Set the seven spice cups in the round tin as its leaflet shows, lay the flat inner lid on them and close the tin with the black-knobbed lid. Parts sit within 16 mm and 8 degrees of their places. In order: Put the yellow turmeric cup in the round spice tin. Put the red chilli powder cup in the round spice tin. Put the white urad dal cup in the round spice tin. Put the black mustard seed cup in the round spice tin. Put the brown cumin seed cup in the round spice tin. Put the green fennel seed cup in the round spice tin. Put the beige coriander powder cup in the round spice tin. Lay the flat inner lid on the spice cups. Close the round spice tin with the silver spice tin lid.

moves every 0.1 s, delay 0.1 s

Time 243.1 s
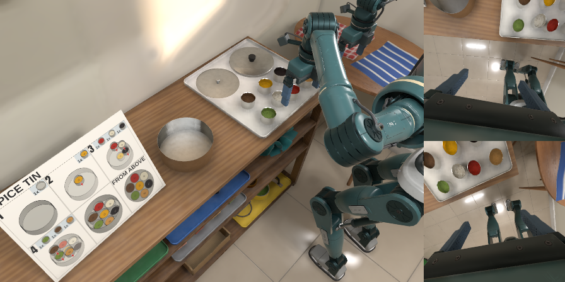C552 R617688480500600500581500559110e677644525 L565674423501600500581499559110e570630349

hold
B500501501
B501504503
B503507506
B505511510
B506514514
B507518516
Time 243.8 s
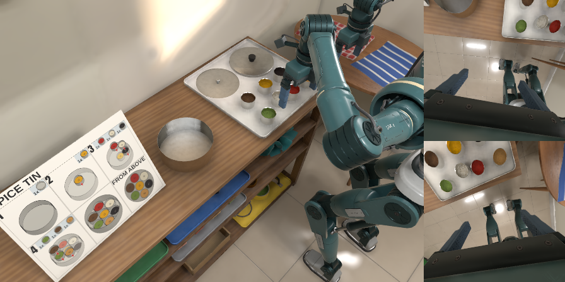C552 R613688478500600500580500560110e672644524 L562674420501600500580499561110e568630346

B509521519
B510524522
B510527525
B511530527
B513532529
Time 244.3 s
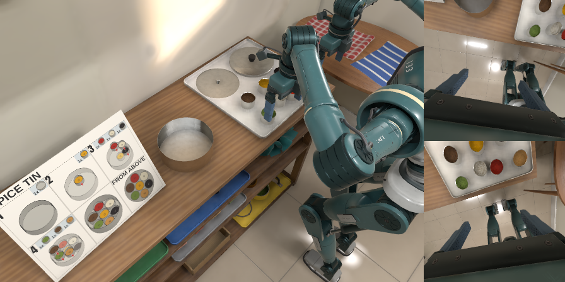C552 R596688470500600500575500566110e651644520 L550674408501600500575499566110e561630335

B514534530
B514535532
B514537534
B514538535
B514539535
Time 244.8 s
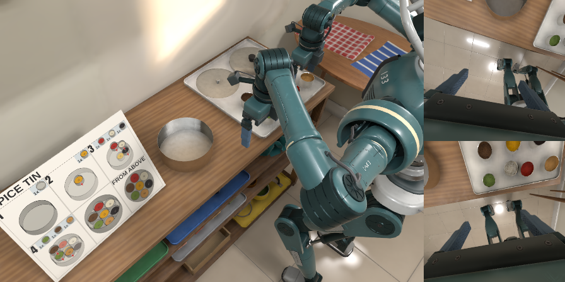C552 R571688454500600500566500575110e620644510 L533674387501600500566499575110e553630316

B515540535
B515540536
B515539536
B515538535
B514537533
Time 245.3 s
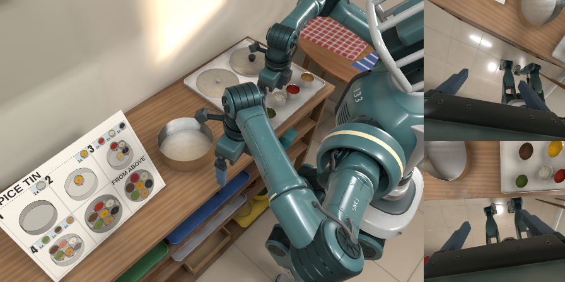C552 R545688432500600500556500583110e586644495 L516674361501600500556499583110e546630292

B513535532
B513534531
B513532529
B512529527
B511527524
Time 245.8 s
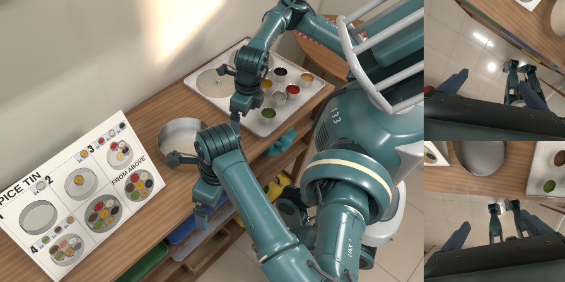C552 R525688410500600500545500589110e557643477 L504674335501600500545499589110e542630271

B510525522
B508521519
B507518517
B506515514
B505512511
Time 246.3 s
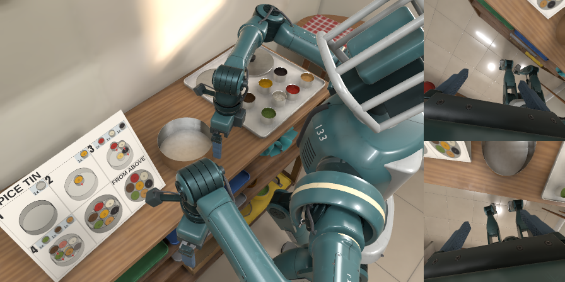C552 R513688394500600500538500593110e540643463 L498674318501600501538499593110e541630257

B503508507
B502504504
hold
hold
hold
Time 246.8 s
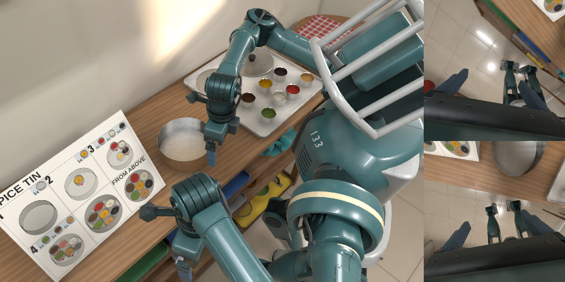C552 R509688389500600500535500593110e535643459 L497674313501600500535499594110e541630253

hold
R502502504500500500466
R504504510500501500500
R508507520500502500500
R512510529500504500500
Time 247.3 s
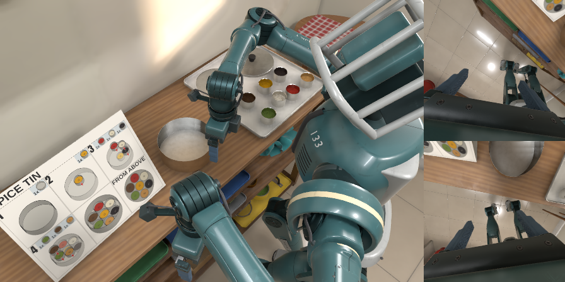C552 R510690392500600500536500593091e536644461 L497674313501600500535499594110e541630253

R516513538500506500500
R518515543500506500500
R519516545500506500500
R520517546500507499500
R519516545500507499500
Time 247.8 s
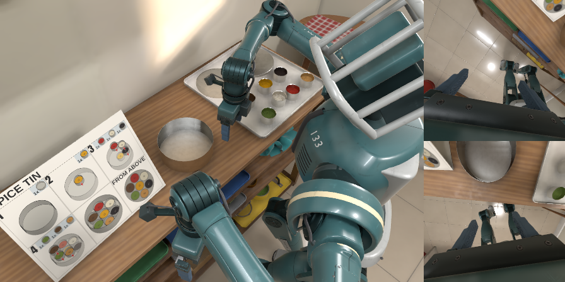C552 R519697414499600500546501589076e548650480 L497674313501600501535499594110e541630253

R519516545500507499500e542509532
R519516546501507500500
R519516546501506500500
R519516546500506499500
R518516546500507500500
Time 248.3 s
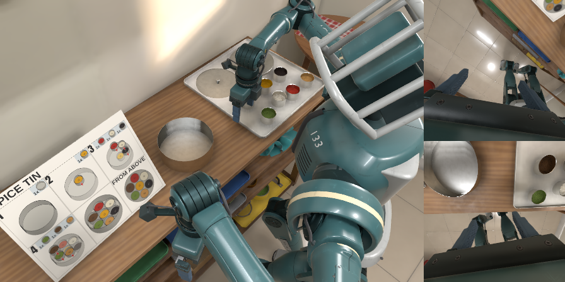C552 R529706439500600500557500582076e572656498 L497674313501600501535499594110e541630253

R519517546501507500500
R520517546501507499500
R519516546501507499500
R518516546501507500500
R519516545500506500500
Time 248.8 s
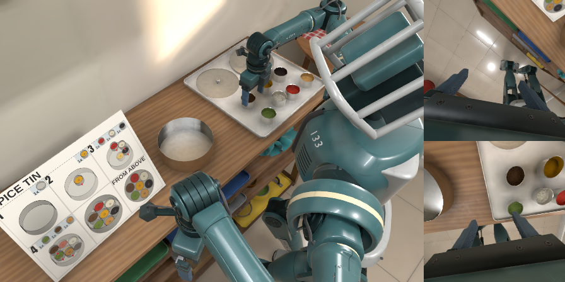C552 R539715464500600500568500574076e600662505 L497674313501600501535499594110e541630253

R519516546500506500500
R519516547501507500500
R519517547501507500500
R519518545501507500500
R519519545501507500500
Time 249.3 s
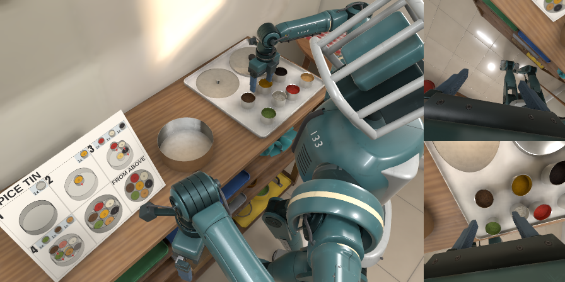C552 R549725490500600500576500565076e622663502 L497674313501600500535499594110e541630253

R518519543500507500500
R516520538500506500500
R512519528
R508517518501501500500
R504511509
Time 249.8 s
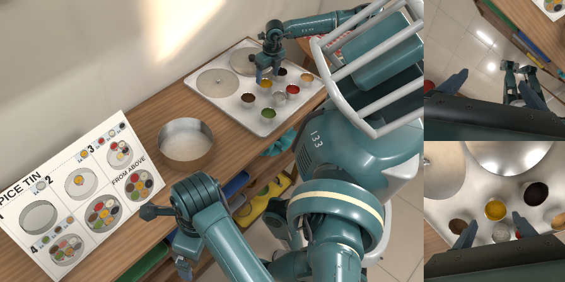C552 R557735509500600499582501557076e630663500 L497674313501600500535499594110e541630253

R501505503
hold
hold
hold
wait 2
R497505499
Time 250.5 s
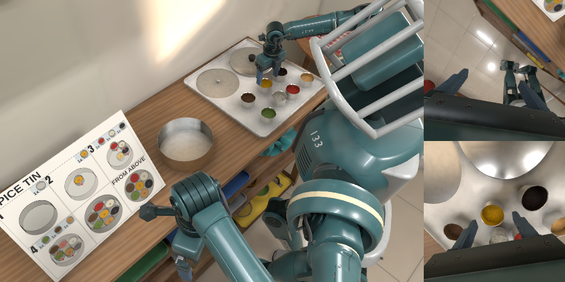C552 R558737511500600500582500557076e630663500 L497674313501600500535499594110e541630253

R496510499
R497515500
R499517500
R500514500
R501509500
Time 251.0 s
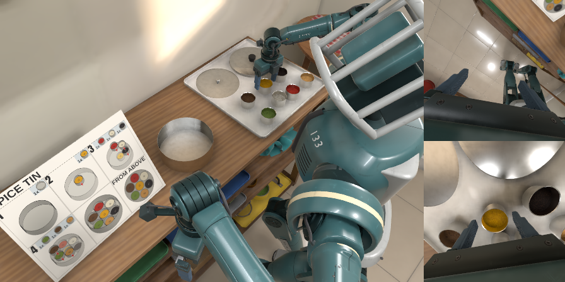C552 R557744510500600500582500557076e627664501 L497674313501600500535499594110e541630253

R501504500
hold
hold
R500500500500500500474
hold
hold
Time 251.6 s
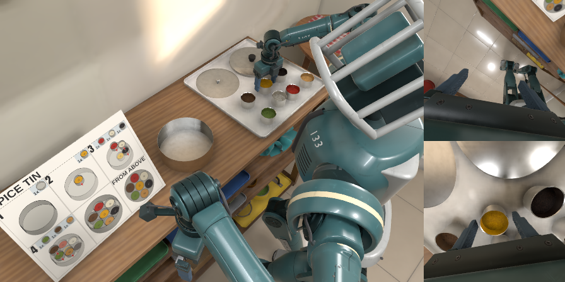C552 R557746510500600500582500557071e627664501 L497674313501600500535499594110e541630253

hold
hold
hold
R499497500500500500491
R499492500
R500481500
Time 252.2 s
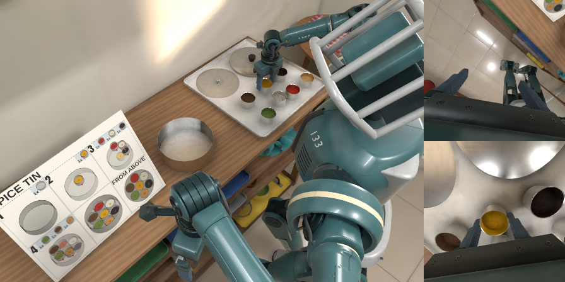C552 R557745510500600500582500557056e627664501 L497674313501600500535499594110e541630253

R500469500
R493461494
R483461484
R472467475
R465478467
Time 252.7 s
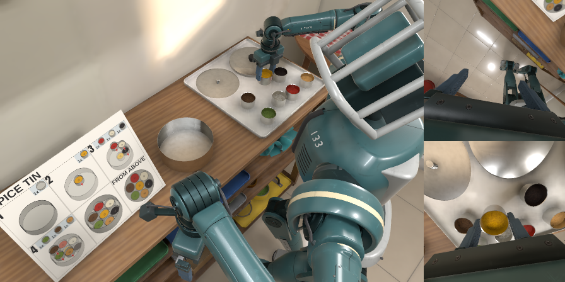C552 R554729507499600500582500557056e628663501 L497674313501600500535499594110e541630253

R462488463e461499509 Le500500500
R460494462
R460497462
R461501461
R460500461
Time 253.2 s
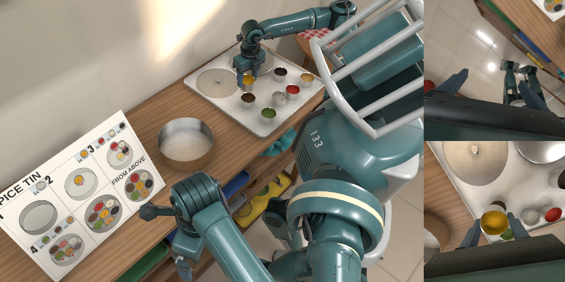C552 R534722487500600501582499557056e607663505 L497674313501600500535499594110e541630253

R460500461
R460500462
R460500462e449499487
R461500462e450497483
R460500461500499501500
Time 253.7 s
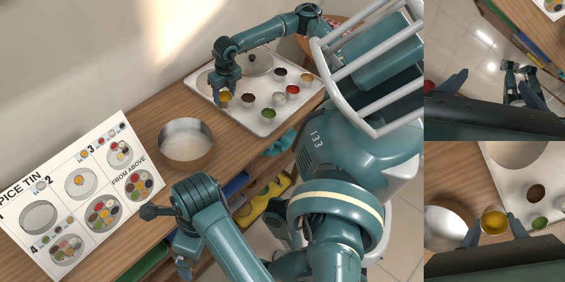C552 R512722466501600500582499557056e578664501 L497674313501600500535499594110e541630253

R460500461
R460501461
R461502462
R463504464
R468506470
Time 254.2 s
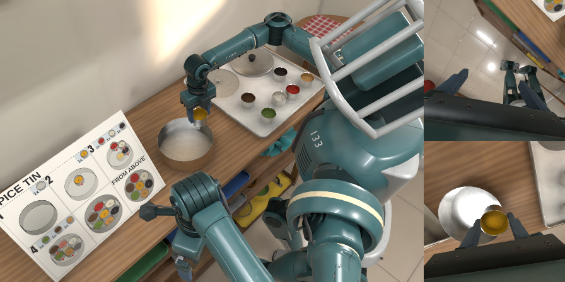C552 R490723445501600500582499557056e553665486 L497674313501600500535499594110e541630253

R475509477
R485508486
R494505495
R499503499
hold
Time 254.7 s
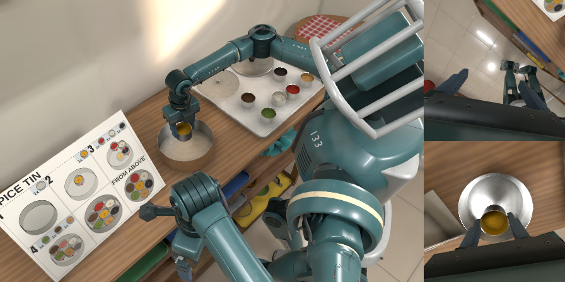C552 R479726434500600500582500557056e542667475 L497674313501600500535499594110e541630253

hold
hold
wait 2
R502504499
R504510498
R503521499
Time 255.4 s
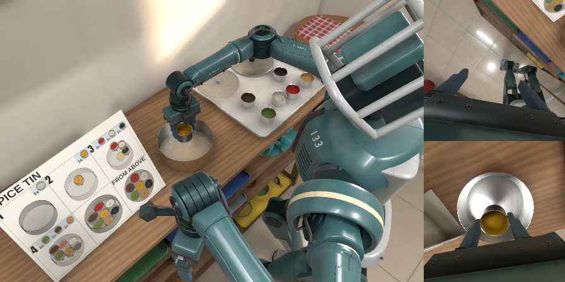C552 R480728433500600500582500557056e542667475 L497674313501600500535499594110e541630253

R501529500
R500532500
R500529500
R501522500
R501513500
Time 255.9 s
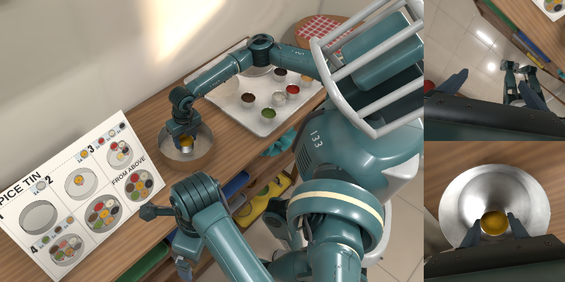C552 R480743433500600500582500557056e542674474 L497674313501600500535499594110e541630253

R500507500
R500504500
R500502500500499500500
hold
hold
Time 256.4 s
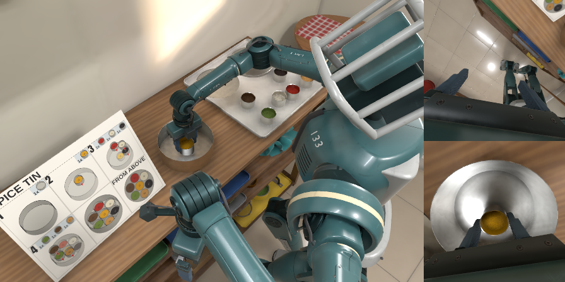C552 R480746433500600500582500558056e542676474 L497674313501600500535499594110e541630253

R500502500500500500520
hold
hold
hold
R500499500
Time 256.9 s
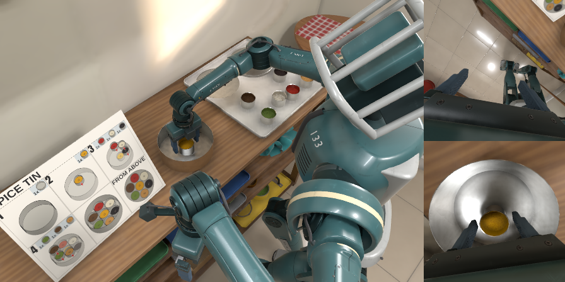C552 R480746433500600500581500558076e542677473 L497674313501600500535499594110e541630253

R500494500
R500487500500501500500
R502476502500503500500
R507468505500506500500
R520467513500509500500
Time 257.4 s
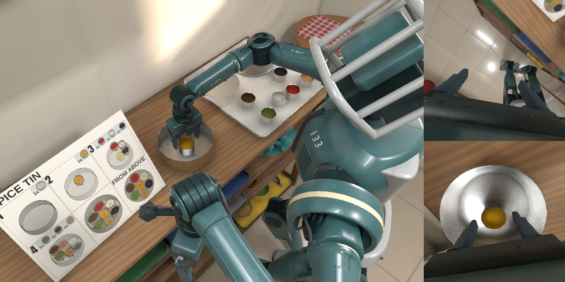C552 R481739434500600500583500555076e543674475 L497674313501600500535499594110e541630253

R533471522500511500500
R541482527500512500500
R545491529499512499500
R546497530499511499500e545494531
R546501530500512499500
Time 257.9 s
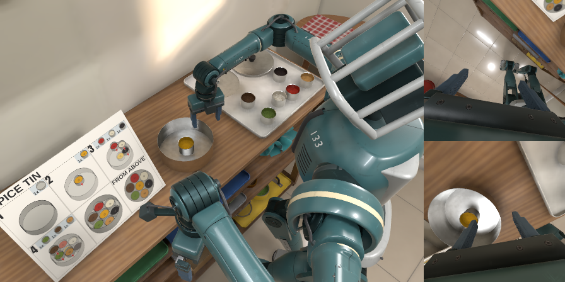C552 R501728447500600500593500537076e559667491 L497674313501600501535499594110e541630253

R547503530500512499500
R547503530500511499500
R547503530500511499500
R546503530500512499500
R546503530500512500500
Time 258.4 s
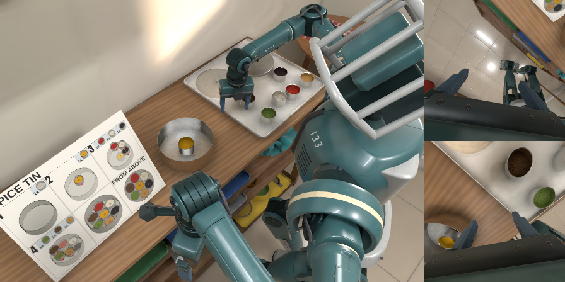C552 R526729464500600500599500516076e586666503 L497674313501600501535499594110e541630253

R546503530500512500500
R546503530500512499500
R546502529500511499500
R546502530500511499500
R546503530500512500500
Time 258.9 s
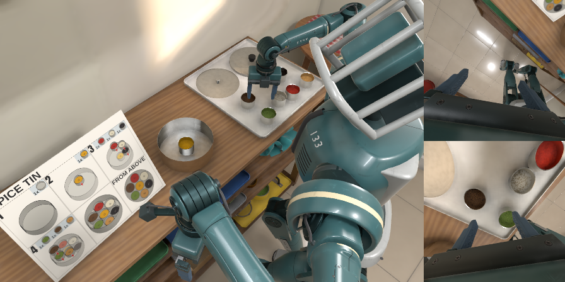C552 R551730480500600500600500494076e619665503 L497674313501600500535499594110e541630253

R546504530500512500500
R546504530500511499500
R545506529500511499500e541496476
R540509527501511500500
R531512520501508500500
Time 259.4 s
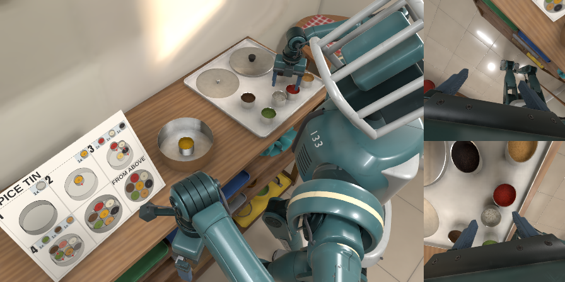C552 R575733497500600500596500472076e647661491 L497674313501600500535499594110e541630253

R522513514500504499500
R511509507
R504504502
R500501500
hold
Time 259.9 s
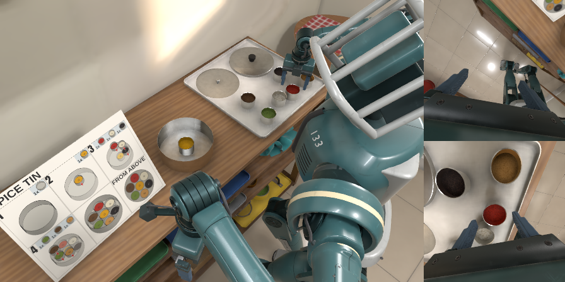C552 R583738502500600500594500467076e653659486 L497674313501600500535499594110e541630253

hold
R500501500
hold
R500500500
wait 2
R501504501
R502509502
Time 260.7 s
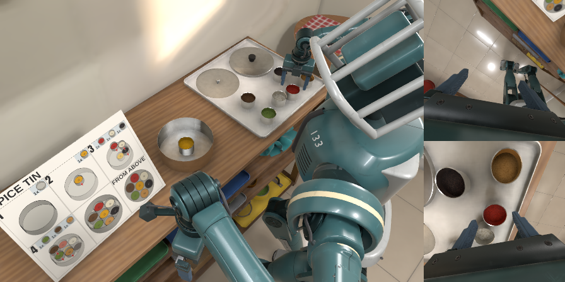C552 R583738502500600500594500467076e653659487 L497674313501600500535499594110e541630253

R502514501
R501517500
R500514500
R500509500
hold
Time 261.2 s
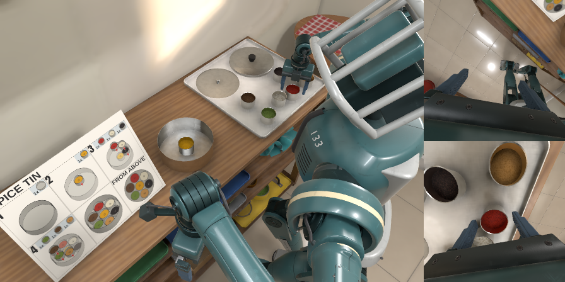C552 R584745502500600500594500467076e651659488 L497674313501600500535499594110e541630253

hold
hold
R500500500500500500474
hold
hold
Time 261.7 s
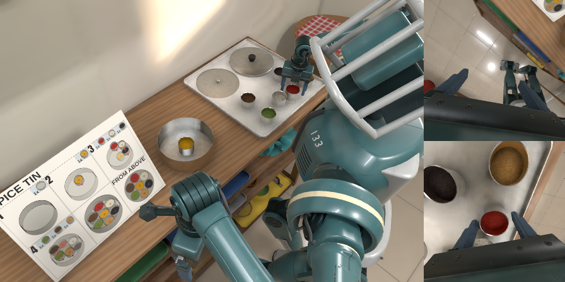C552 R584746502500600500594500467068e651659488 L497674313501600500535499594110e541630253

hold
hold
hold
R500497500
R500491500500500500490e506502496
R500481500500499500500e507501494
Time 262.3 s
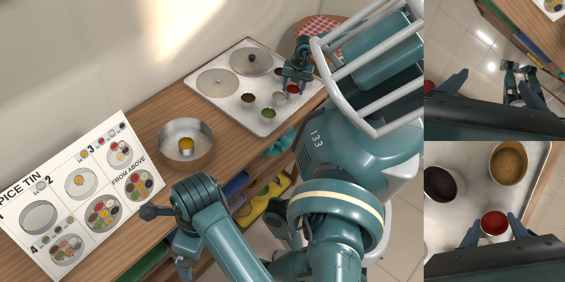C552 R584745502500600500594500467057e651659488 L497674313501600500535499594110e541630253

R499469499500496500500e509500492
R492462494500493500500e506502495
R481461485500490500500
R471467476500488500500
R463478469500488500500
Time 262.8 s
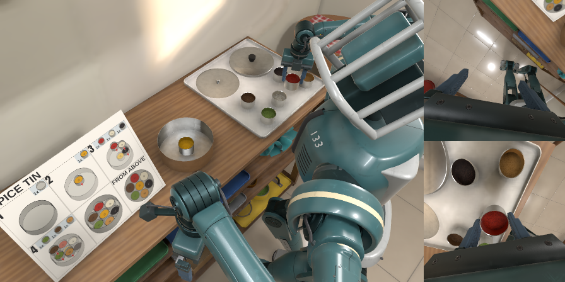C552 R579727498500600501598500478057e653660486 L497674313501600500535499594110e541630253

R458488466499488500500
R457495465499488500500
R457498463500488500500
R457499463500488500500
R458500464499488500500
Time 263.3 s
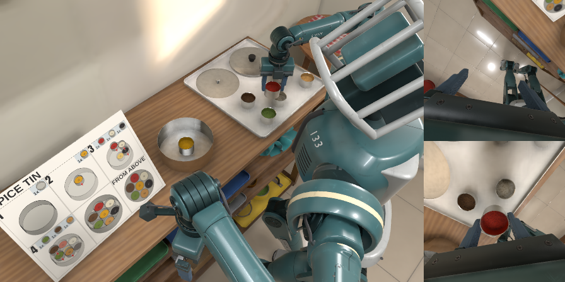C552 R556722479500600501600500501057e631662500 L497674313501600500535499594110e541630253

R458501464499488501500e438503512
R458500464500488501500
R457499465500488501500
R457500464500488500500
R458501464500488500500
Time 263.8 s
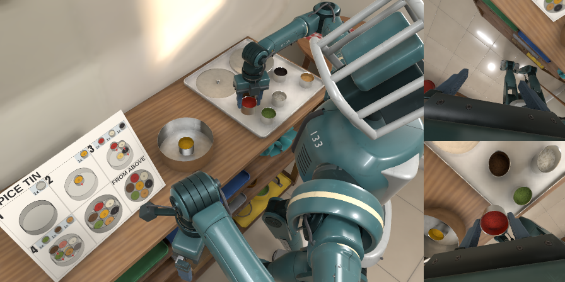C552 R533722459500600500597500524057e597665505 L497674313501600500535499594110e541630253

R458501464500487500500
R458500465499488501500
R458500465499488501500
R457501464500488501500e451500472
R458502465500488501500e454497469
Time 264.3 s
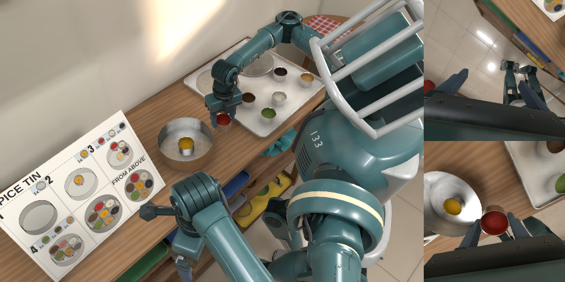C552 R510723439501600500589499546057e565667495 L497674313501600500535500594110e541630253

R459503467500488501500e460500468
R465506472500491501500
R473508478500494501500
R484509487
R493505496
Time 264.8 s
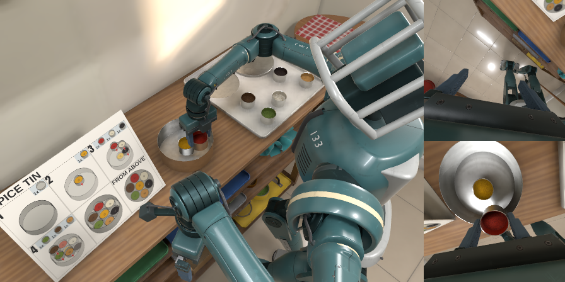C552 R492726423501600500580499560057e545668478 L497674313501600500535499594110e541630253

R498503500
hold
hold
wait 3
R500504500
R499510501
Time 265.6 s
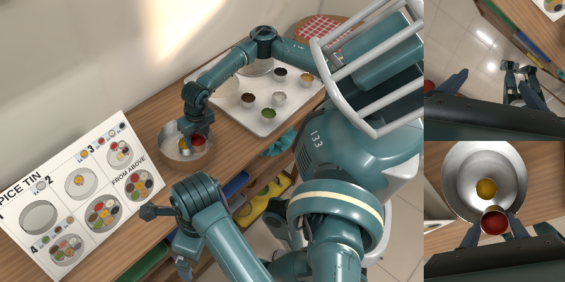C552 R491727423500600500580500560057e544669477 L497674313501600500535499594110e541630253

R499521501
R500530500
R501532500
R501528500
R501521500
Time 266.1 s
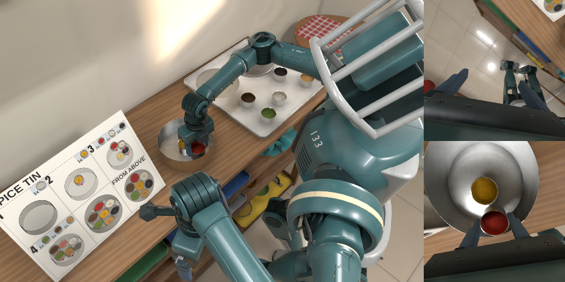C552 R491739423500600500580500560057e544675476 L497674313501600500535499594110e541630253

R500513499
R500508500
R500504500
hold
hold
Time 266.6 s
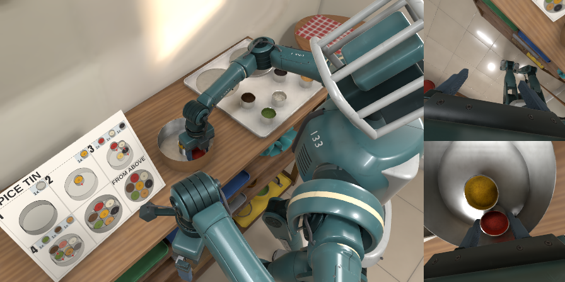C552 R491746423500600500580500560057e544678475 L497674313501600500535499594110e541630253

R500502500500500500513
hold
hold
hold
R500496500
R500491500
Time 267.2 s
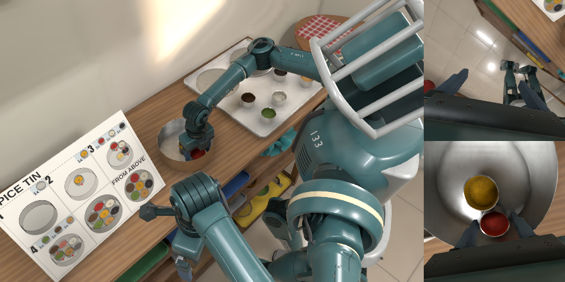C552 R491746423500600500580500560070e544678475 L497674313501600500535499594110e541630253

R500482500
R500470500
R504463504500503500500
R512461512500508500500
R523469521500513500500
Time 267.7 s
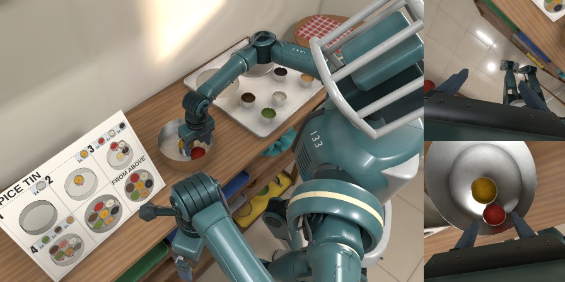C552 R492734423500600500581500558070e544672477 L497674313501600500535499594110e541630253

R534483530500516500500
R540494535500517499500
R542500536500517499500
R541503535500516499500
R541505536500516499500
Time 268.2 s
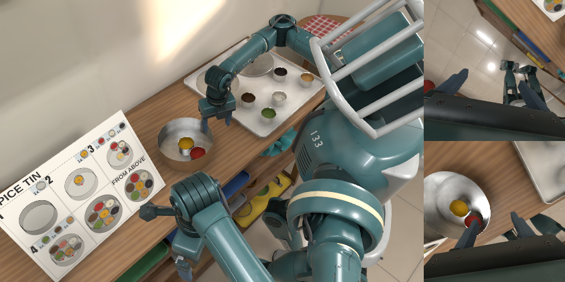C552 R509725439499600500594500533070e562668493 L497674313501600500535499594110e541630253

R542506537500517499500
R541506536500517500500
R541506536500517500500
R541505536500516499500
R541505536500516499500
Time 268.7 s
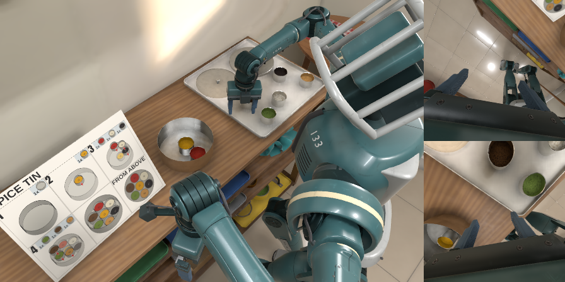C552 R532728459499600500600501502070e593668504 L497674313501600501535499594110e541630253

R541505536500517499500
R541505536500517500500
R541506536500517500500
R540508535500516499500
R538510533500515499500
